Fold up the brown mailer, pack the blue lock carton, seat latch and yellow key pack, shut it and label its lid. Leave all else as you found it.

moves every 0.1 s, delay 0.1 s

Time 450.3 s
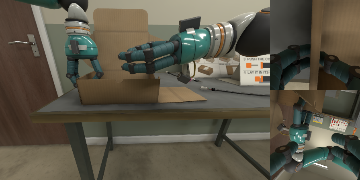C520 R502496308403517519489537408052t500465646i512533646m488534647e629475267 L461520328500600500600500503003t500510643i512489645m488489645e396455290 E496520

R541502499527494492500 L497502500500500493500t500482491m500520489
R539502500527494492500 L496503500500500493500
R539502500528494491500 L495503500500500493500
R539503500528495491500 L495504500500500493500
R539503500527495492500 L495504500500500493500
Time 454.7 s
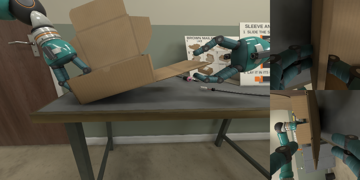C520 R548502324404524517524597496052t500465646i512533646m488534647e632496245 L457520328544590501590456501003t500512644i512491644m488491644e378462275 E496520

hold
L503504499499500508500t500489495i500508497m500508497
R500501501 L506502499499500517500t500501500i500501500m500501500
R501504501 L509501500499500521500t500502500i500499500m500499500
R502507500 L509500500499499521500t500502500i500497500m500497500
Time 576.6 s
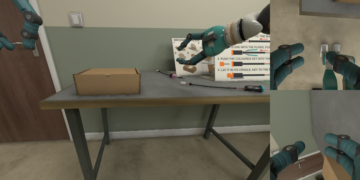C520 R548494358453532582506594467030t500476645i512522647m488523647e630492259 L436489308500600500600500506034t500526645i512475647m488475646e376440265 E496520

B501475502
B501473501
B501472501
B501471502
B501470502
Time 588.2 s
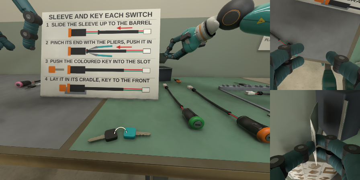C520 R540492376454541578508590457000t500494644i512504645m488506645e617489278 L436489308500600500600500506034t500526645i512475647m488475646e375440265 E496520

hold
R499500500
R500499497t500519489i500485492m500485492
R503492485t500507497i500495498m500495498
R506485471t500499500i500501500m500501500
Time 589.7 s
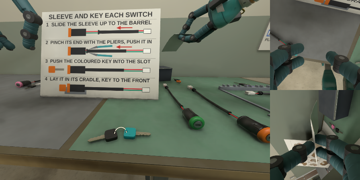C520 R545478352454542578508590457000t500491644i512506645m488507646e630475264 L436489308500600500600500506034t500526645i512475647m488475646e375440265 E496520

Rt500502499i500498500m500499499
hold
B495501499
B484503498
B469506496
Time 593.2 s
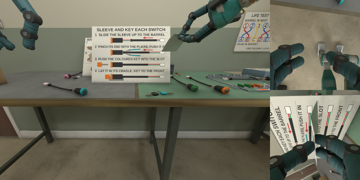C520 R545478352454541578508590457000t500492644i512506645m488507646e629475264 L436489308500600500600500506034t500526645i512475647m488475646e373440265 E496520

B501533498
B501534498
Rt500504498 B500535498
B500536497
B501537497
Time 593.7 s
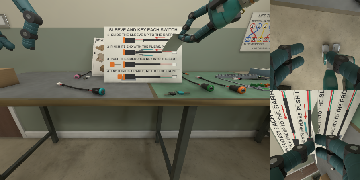C520 R545478352454542578508590457000t500492644i512506645m488507646e628475264 L436489308500600500600500506034t500526645i512475647m488475646e373440265 E496520

Rm500498498 B501537497
B501538498
B501538497
Rm500498499 B501539497
B501540497
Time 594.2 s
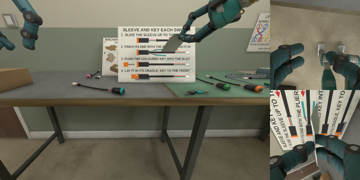C520 R545478352454542578508590457000t500492644i512506646m488508645e628475264 L436489308500600500600500506034t500526645i512475647m488475646e373440265 E496520

B501541498
Rm500497500 B501540497
B501540497
B501541497
B501541497
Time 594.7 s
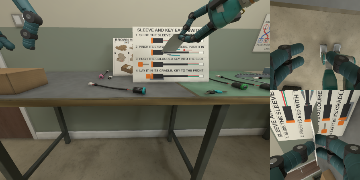C520 R545478352454541578508590457000t500492644i512506646m488507646e630475264 L436489308500600500600500506034t500526645i512475647m488475646e375440265 E496520

B501541497
B501541497
Rt500504498 B501541497
B501540497
Rm500497499 B501540498
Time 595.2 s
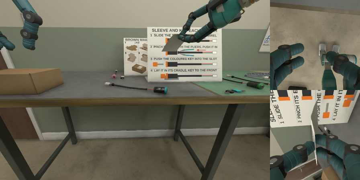C520 R545478352454541578508590457000t500492644i512506646m488507646e630475264 L436489308500600500600500506034t500526645i512475647m488475646e375440265 E496520

B501540498
B501540497
B501539497
B501538497
B500537497
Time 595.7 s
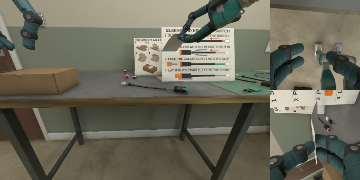C520 R545478352454541578508590457000t500492644i512506646m488507646e630475264 L436489308500600500600500506034t500526645i512475647m488475646e375440265 E496520

B500537497
B501536498
B501536498
B501535498
B501533498
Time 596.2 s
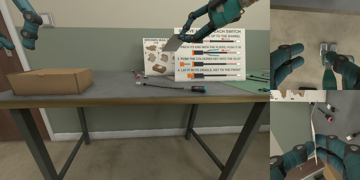C520 R545478352454542578508590457000t500492644i512506646m488507646e630475264 L436489308500600500600500506034t500526645i512475647m488475646e375440265 E496520

Rt500505498 B501532498
Rm500497498 B501531497
B501530497
B500529498
B500527499
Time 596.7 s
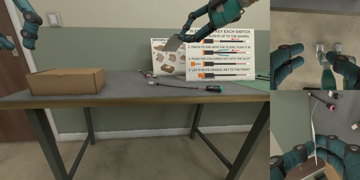C520 R545478352454542578508590457000t500492644i512506646m488507645e630475264 L436489308500600500600500506034t500526645i512475647m488475646e375440265 E496520

B500526498
Ri500496499 B501525498
Rm500496499 B501524498
B501522499
B500520499
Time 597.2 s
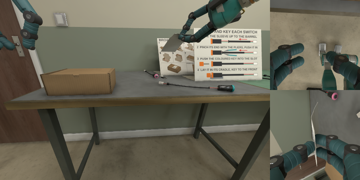C520 R545478352454542578508590457000t500493644i512506646m488507645e630475264 L436489308500600500600500506034t500526645i512475647m488475646e375440265 E496520

B500518499
B500517498
B501515499
R500500500 B501514499
B500512499
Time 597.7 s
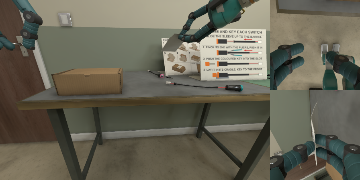C520 R545478352454542578508590457000t500492644i512506646m488507645e630475264 L436489308500600500600500506034t500526645i512475647m488475646e374440265 E496520

B500510499
B500508500
B500507500
B500505500
B500503499
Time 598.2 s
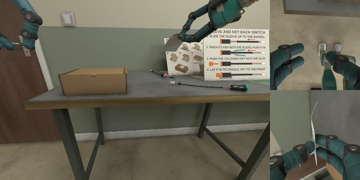C520 R545478352454542578508590457000t500492644i512506646m488507645e630475264 L436489308500600500600500506034t500526645i512475647m488475646e375440265 E496520

Ri500497498
hold
hold
hold
R479501500499501500500i500496498 L498500507
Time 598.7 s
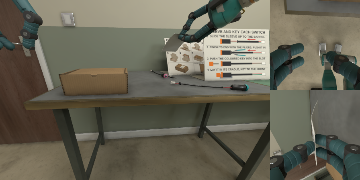C520 R545478352454542578508590457000t500492644i512506645m488507646e630475264 L436489308500600500600500506034t500526645i512475647m488475646e375440265 E496520

R458502499 L497499514
R448502500499502500500 L496500517
R448502499498502499500 L496500517
R449501498498502499500 L497499516
R450501498499502500500e453509537 L497499516
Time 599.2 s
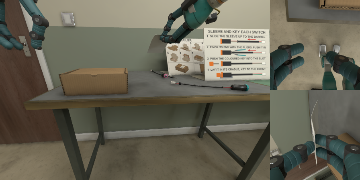C520 R526479352456543579507589455000t500492644i512506645m488507646e615485282 L435488315500600500600500506034t500526645i512475647m488475646e377441268 E496520

R450502499499502500500e452505533 L497500517
R450502499499502500500m500496499e450503529 L496500517
R450502499498502500500i500496499 L496499516
R450502499498502500500t500505497 L497499516
R450502499499502499500 L497499516
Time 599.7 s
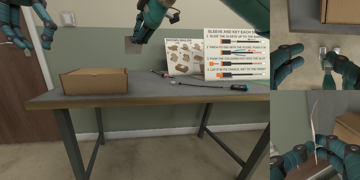C520 R496480352459546579505588452000t500492644i512506645m488507646e582488302 L433488325500600500600500506034t500526645i512475647m488475646e380442273 E496520

R451502499499502499500 L497499516500499500500
R451503498499502500500 L497499517
R455506498499502500500e457495506 L497499517
R471516498i500497499e478494503 L496499516
R487525498e497500500 L496499516
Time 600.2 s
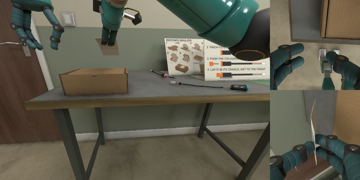C520 R470482351463548580504587450000t500492644i512505646m488507646e560485307 L431487334500600499600500507034t500526645i512475647m488475646e384443278 E496520

R497529497e505509497 L498499517
R500527495m500497499 L498499516
R501522493 L497499516
R501519491m500497498e505505498 L496499515
R501517491t500506498i500497498e506494502 L498500509
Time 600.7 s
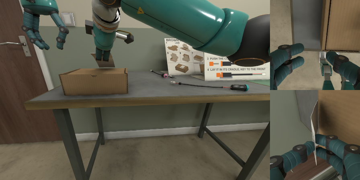C520 R469495349463547580504587450000t500492644i512506646m488507646e561490305 L430487342501600500600499507034t500526645i512475647m488475646e388443281 E496520

R501515492m500498498e506488504 L499500503
R501510495e504491503
L500500500
hold
hold
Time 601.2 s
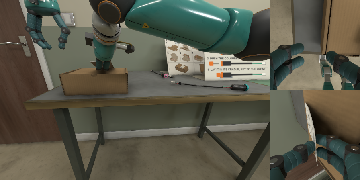C520 R469501346463547580504587450000t500493644i512506645m488508645e564487306 L429487344500600500600500507034t500526645i512475647m488475646e389443283 E496520

Rm500496499 L516506510
Rt500504498 L533512520
Ri500496499 L540515524e534503525
L539515524
Rm500496499 L538514523
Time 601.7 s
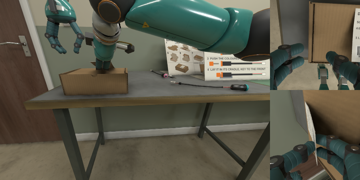C520 R469501346463547580504587450000t500493644i512506645m488508645e564487306 L441491351500600499600500507034t500526645i512475647m488475646e399445290 E496520

Ri500495498 L538515523501500501500
Rm500496499 L538514523
L537515522
L529516516
L520518510
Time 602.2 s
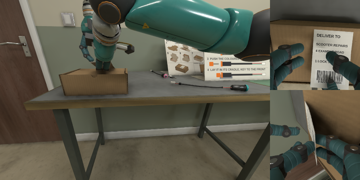C520 R469502346463548580504587450000t500493644i512506646m488507646e564487306 L461499363500600499600500507034t500526645i512475647m488475646e422449300 E496520

L511519505
L507518502
L503511500
Rm500496498
hold
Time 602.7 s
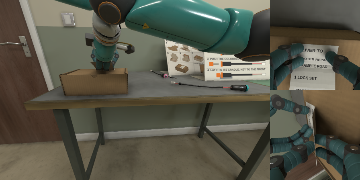C520 R469502346463547580504587450000t500492644i512506646m488507646e564487306 L468507366500600500600500507033t500525645i512475646m488475646e429453302 E496520

hold
L500505500t500502501
L500506500
Lt500503501
L500507500
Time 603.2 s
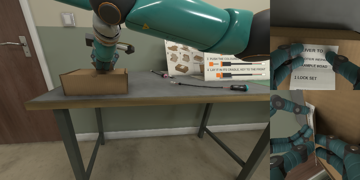C520 R469502346463548580504587450000t500492644i512506646m488507646e564487306 L468507366500600501600500507033t500525645i512475646m488475646e428453302 E496520

hold
Rm500497498
Lt500504501
hold
hold
L501506497
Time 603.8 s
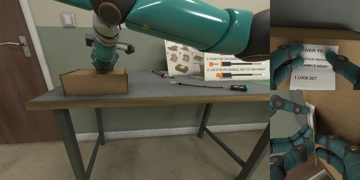C520 R469502346463548580504587450000t500492644i512506646m488507645e564487306 L468507366500600501600500507033t500525645i512475646m488475646e428453302 E496520

L501505493t500504502i500501501
L502505488t500505502
L501505486i500500501
Ri500495498m500497499 L501505486
L501504486
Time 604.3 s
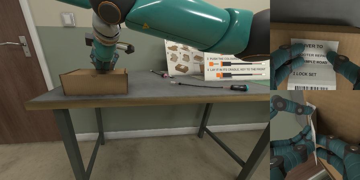C520 R469502346463547580504587450000t500492644i512505645m488507645e564487306 L468507362500600501600500507034t500527646i512476647m488476646e424453301 E496520

L501504489t500502500i500499500
L500505494
Rm500495498 Lm500499501
Lt500501500
Ri500497498m500494498
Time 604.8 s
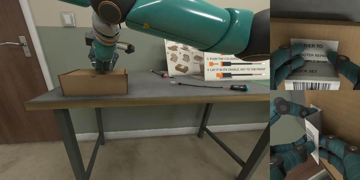C520 R469501346463547580504587451000t500492644i512505645m488508646e564487306 L468507359500600501600500507035t500528646i512476647m488476646e421453301 E496520

Lt500500501i500498500
Rt500505497 Lt500499500
R500500498t500498498i500505499m500501498
R501500493t500495499i500508500m500502498
R502501490t500494500i500509500m500504499e500498501 Lt500499500m500499501
